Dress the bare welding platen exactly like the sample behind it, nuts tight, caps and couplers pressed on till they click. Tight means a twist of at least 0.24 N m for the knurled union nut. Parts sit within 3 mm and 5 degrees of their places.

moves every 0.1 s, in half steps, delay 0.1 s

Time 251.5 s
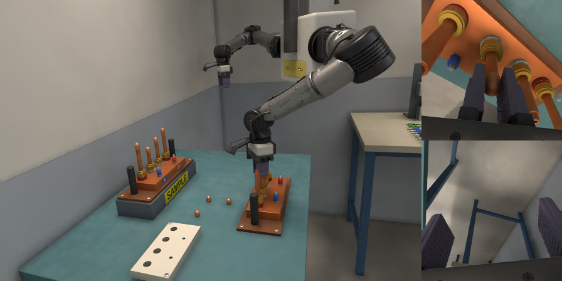C517 R514550658500600500482500598094e565484719 L531599466500600500482500598016e585509424

hold
hold
hold
L500490500
L500468500
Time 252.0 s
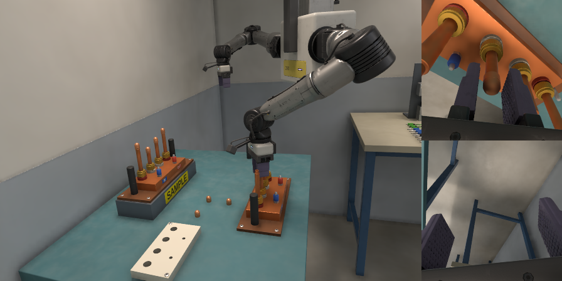C517 R514551658500600500482500598094e565484719 L531599466500600500482500598027e585509424

L480452504500500500507
L445448515
L411470525
L391508531e395500540
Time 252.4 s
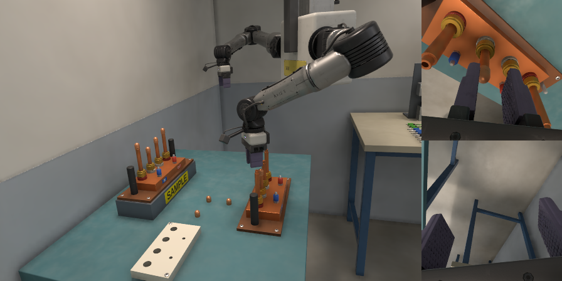C517 R514551658500600500482500598094e565484719 L526591467500600500482500598027e584507424

L403554528e396516546
L431592521e412542548
L461610510e437556542
Re501506502 L483604505e461554532
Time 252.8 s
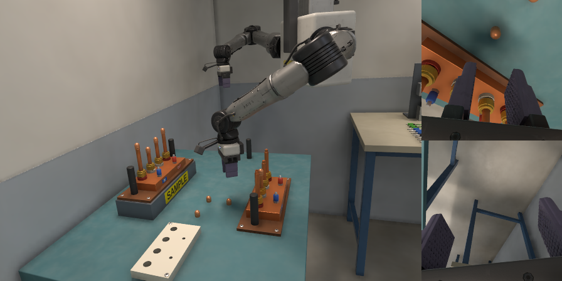C517 R514550658500600500482500598094e565484719 L505603473501600500482500598034e563510433

L492582501e475544524
L499558498e488530514
L501532497
L500514500
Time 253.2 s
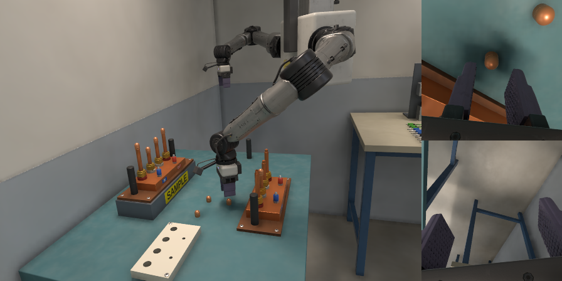C517 R514551658500600500482500598094e565485719 L503618473501600500482500598034e556520438

L500504500
hold
hold
L501518497
L499536498
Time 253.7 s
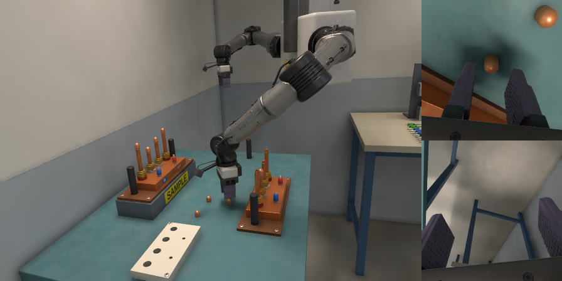C517 R514551658500600500482500598094e565485719 L503619473500600500482500598034e556521439

L500542500
L501536502501500502466
L500522500
hold
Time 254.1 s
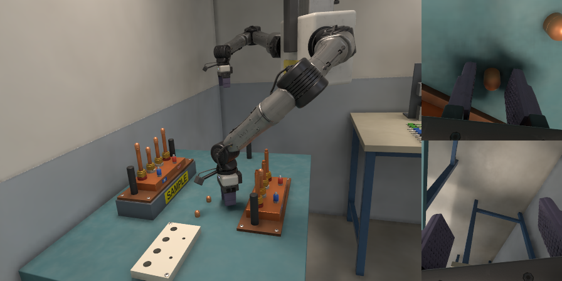C517 R514550658500600500482500598094e565485719 L503627473500600500482500598034e555525441

hold
hold
hold
L500496500
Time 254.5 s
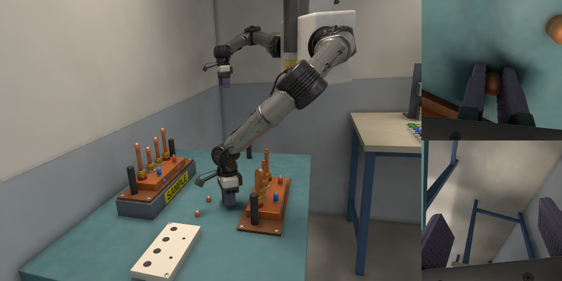C517 R514551658500600500482500598094e565485719 L503628473500600500482500598017e555526441

L500476500
L502450499
L506416499e518450475
L517390504e531432465
